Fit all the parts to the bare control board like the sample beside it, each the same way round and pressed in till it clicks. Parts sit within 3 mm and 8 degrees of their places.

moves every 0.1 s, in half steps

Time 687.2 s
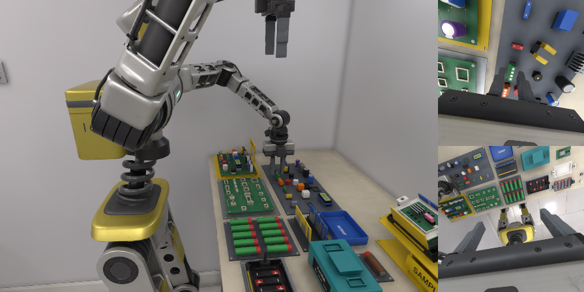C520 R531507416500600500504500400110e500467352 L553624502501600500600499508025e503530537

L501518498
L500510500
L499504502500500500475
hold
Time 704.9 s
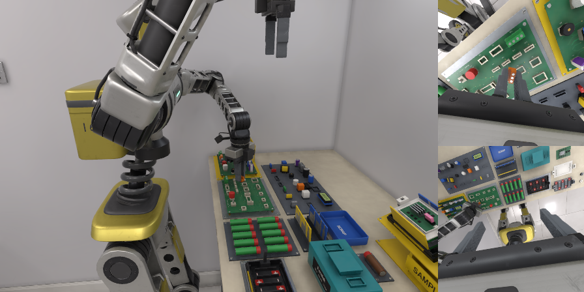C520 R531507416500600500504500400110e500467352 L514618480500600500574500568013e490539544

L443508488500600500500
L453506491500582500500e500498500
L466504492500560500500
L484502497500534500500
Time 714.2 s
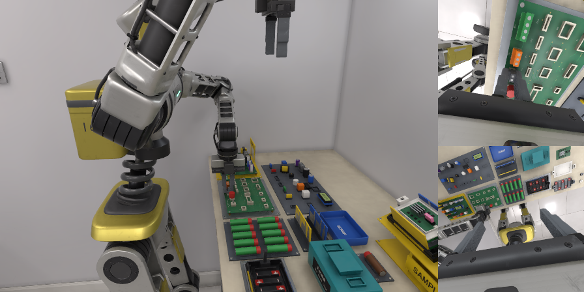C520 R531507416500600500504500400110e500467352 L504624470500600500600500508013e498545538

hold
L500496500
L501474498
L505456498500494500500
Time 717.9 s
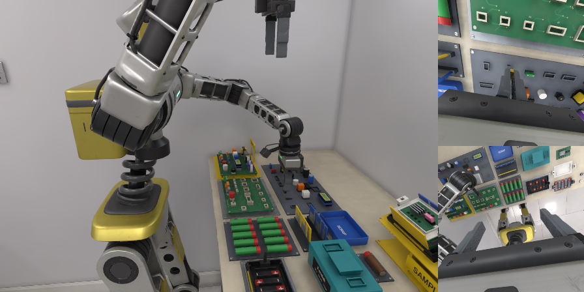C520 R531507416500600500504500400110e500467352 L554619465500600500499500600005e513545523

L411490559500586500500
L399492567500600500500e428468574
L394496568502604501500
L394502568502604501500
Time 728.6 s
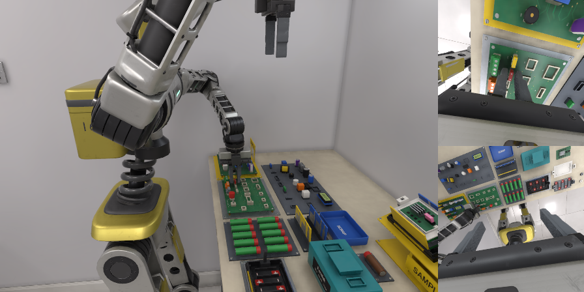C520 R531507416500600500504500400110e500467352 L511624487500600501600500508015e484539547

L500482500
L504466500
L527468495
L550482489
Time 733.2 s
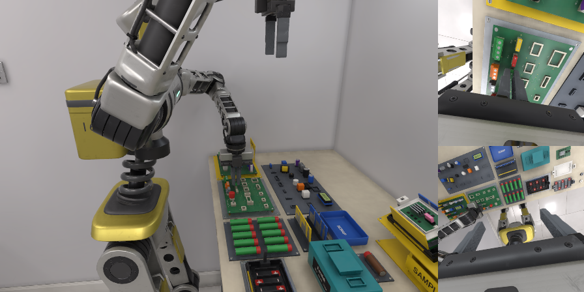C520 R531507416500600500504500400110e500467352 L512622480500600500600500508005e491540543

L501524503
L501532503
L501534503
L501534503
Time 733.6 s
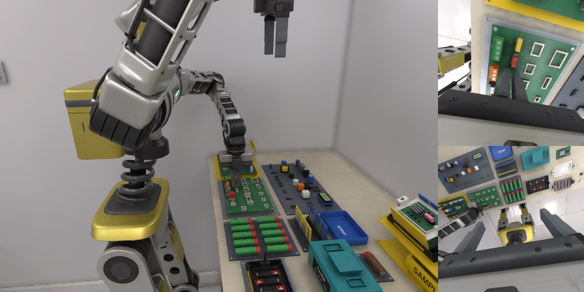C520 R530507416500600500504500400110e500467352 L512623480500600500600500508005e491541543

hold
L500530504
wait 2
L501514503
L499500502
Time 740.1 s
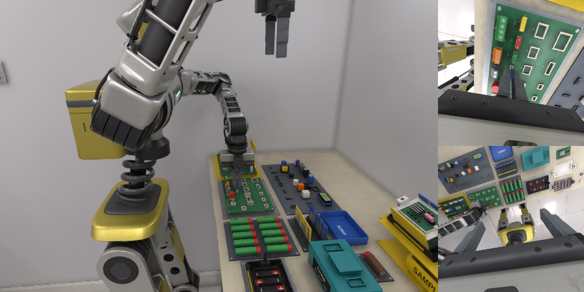C520 R531507416500600500504500400110e500467352 L512620472500600500600500508005e498541539

L499520502
L500520500
L500524500
L499530502
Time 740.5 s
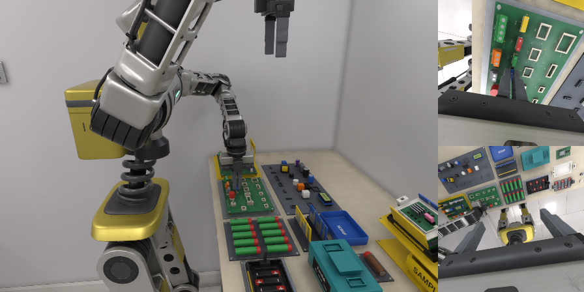C520 R531507416500600500504500400110e500467352 L512622473501600500600499509005e498542539

L499532502
L499534502
hold
hold
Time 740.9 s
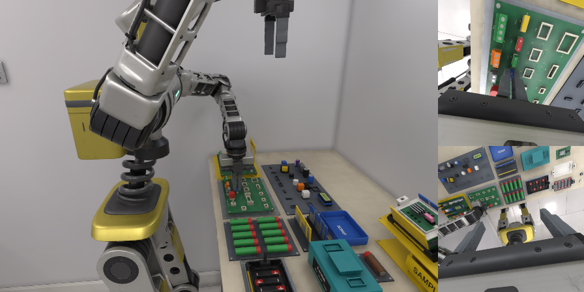C520 R530508416500600500504500400110e500467352 L512624472501600500600499509005e498543539

L499512502
L497498501
L497494501
hold
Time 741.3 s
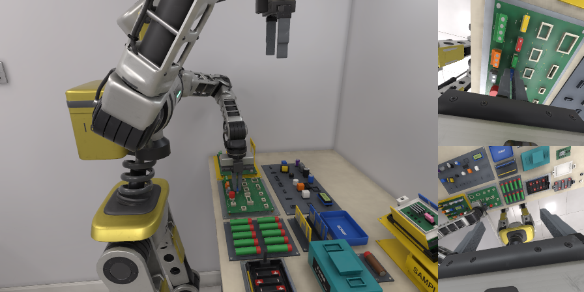C520 R531508416500600500504500400110e500467352 L512624472501600500600499509005e498543539

hold
hold
L497496501500500500510
L497498501
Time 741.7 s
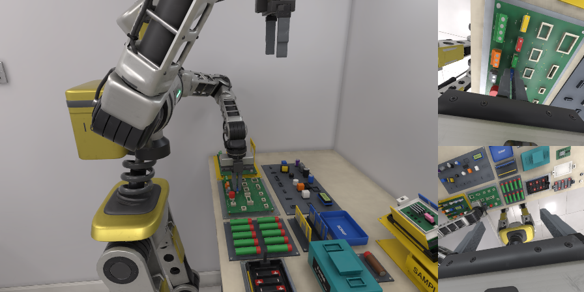C520 R531507416500600500504500400110e500467352 L512624473501600500600499509011e497543539

hold
L503498499
L503484499
L504470500
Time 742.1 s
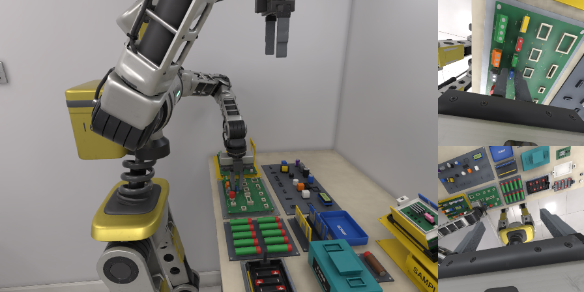C520 R531507416500600500504500400110e500467352 L512622473501600500600499509015e497542539

L524472510502496501500
L552484516499490502515
L579490525499484502500e507480499
L596490531500480500500e514480494
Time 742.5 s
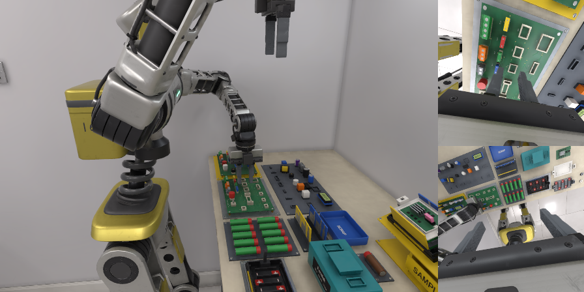C520 R531507416500600500504500400110e500467352 L520618475500600500599500514030e498539539

L602492532500480500500
L602496532500480500500
L602498532501480498500
L602502532501478498500
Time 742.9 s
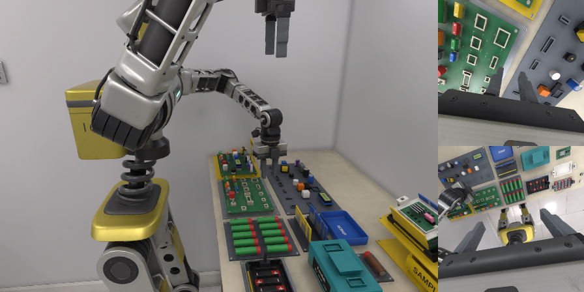C520 R531507416500600500504500400110e500467352 L544616483500600500595500530030e502537536

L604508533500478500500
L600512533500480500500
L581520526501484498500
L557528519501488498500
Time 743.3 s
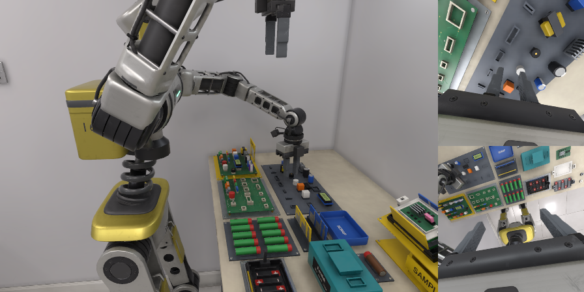C520 R531507416500600500504500400110e500467352 L565619489500600500590500544030e510540529

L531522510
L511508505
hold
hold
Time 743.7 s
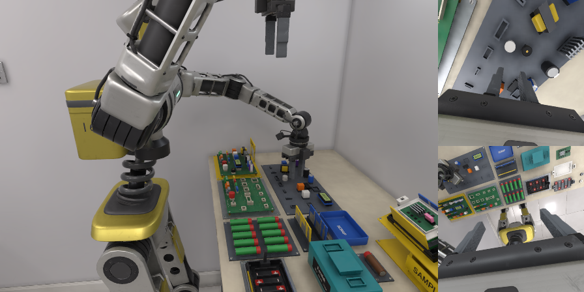C520 R531507416500600500504500400110e500467352 L569622490500600500589500546030e511541527

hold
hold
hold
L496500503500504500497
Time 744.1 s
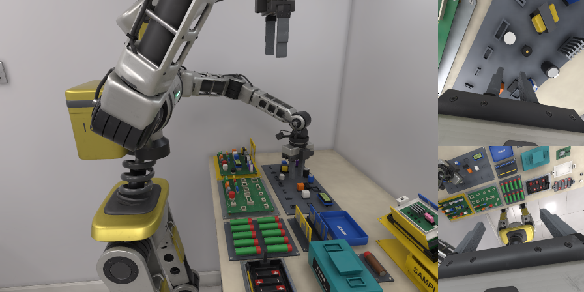C520 R531507416500600500504500400110e500467352 L569622490500600500589500546030e511541527

L479498521500524500500
L461496543500544500500e466486539
L455500552500552500500e459484543
L459506543500548500500
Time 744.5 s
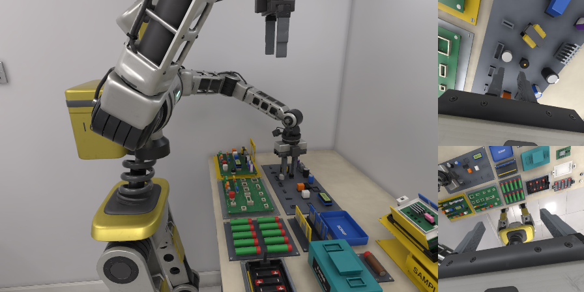C520 R531507416500600500504500400110e500467352 L562621498500600500598500521027e505539533

L474506525500528500500
hold
hold
hold
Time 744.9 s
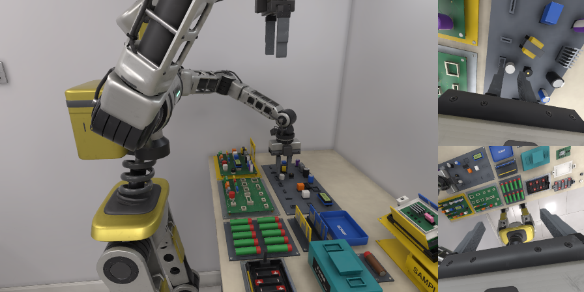C520 R531507416500600500504500400110e500467352 L559622501501600500600499509027e502539536

L496508503499500502503
L495514506
L496516505
L499516502
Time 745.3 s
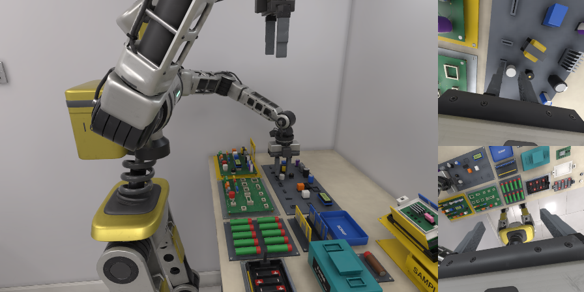C520 R531507416500600500504500400110e500467352 L558624502500600500600500509030e502539536

L500514500
L500512500
L500508500
L500506500500502500470
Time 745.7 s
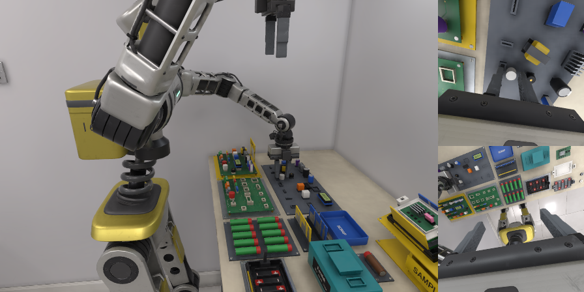C520 R531507416500600500504500400110e500467352 L558627502500600500600500509030e502541536

hold
hold
hold
L500496500
L500474500
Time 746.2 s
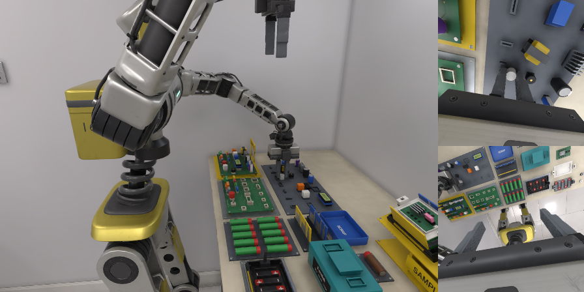C520 R531508416500600500504500400110e500467352 L558626502500600500600500508019e502541536

L497450496
L478438476
L454438453
L432456429
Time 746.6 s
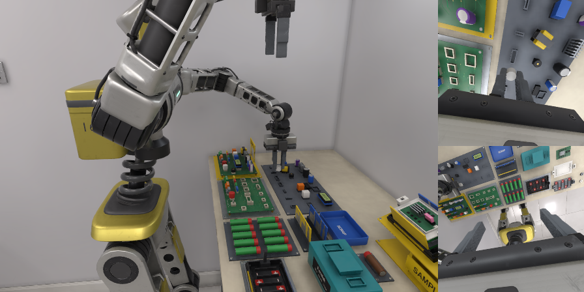C520 R531507416500600500504500400110e500467352 L551614495500600500600500508019e499536539

L417478415
L408492409e511496492
L408496406e521500484
L409500407e529510476
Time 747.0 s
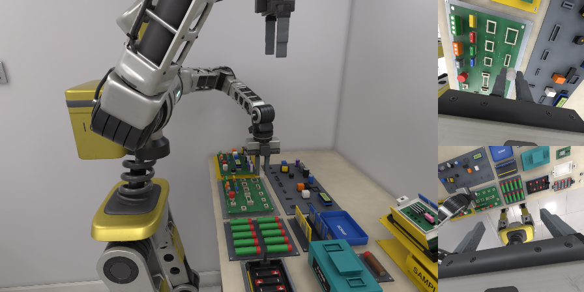C520 R531507416500600500504500400110e500467352 L532612475500600500600500508019e500535538

L409504409e537524465
L407508408e547528454
L410512410
L427520425
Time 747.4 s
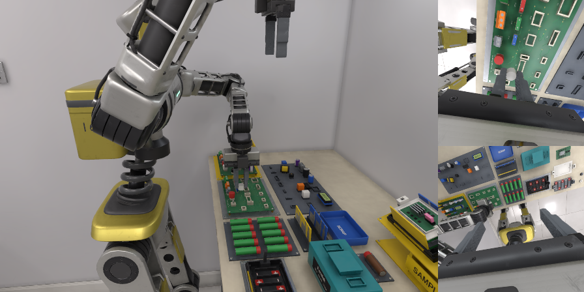C520 R531507416500600500504500400110e500467352 L513614456500600500600500508019e510541528

L448526446
L474520472499498502500
hold
hold
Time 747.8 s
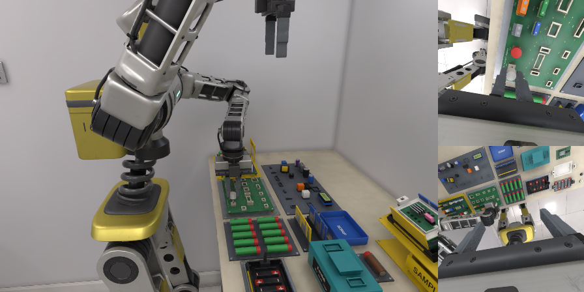C520 R531507416500600500504500400110e500467352 L508617451500600500600500508019e514546521

hold
hold
L502508501
L502518501501500498500
L500526500
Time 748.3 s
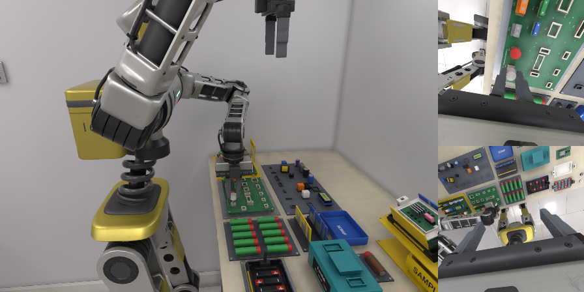C520 R531507416500600500504500400110e500467352 L508619451500600500600500509019e514547521

L500528500
L500526500
L499522502
L499526502
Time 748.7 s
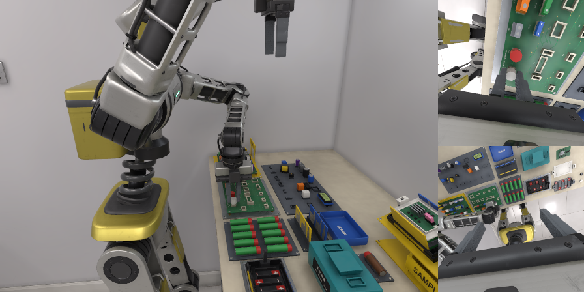C520 R531507416500600500504500400110e500467352 L508622451501600500600499508019e514549521

L499528502
L501528503
hold
hold
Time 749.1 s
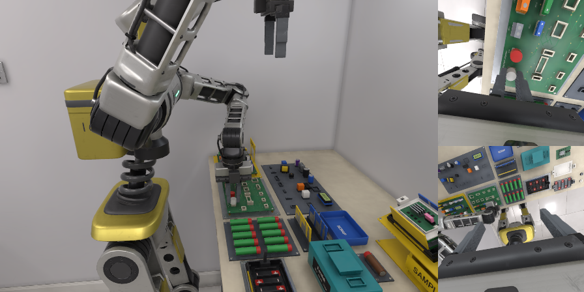C520 R530508416500600500504500400110e500467352 L508622451501600500600499508019e514549521

hold
L499512502
L499498502
L499496502
L499496502502500501500
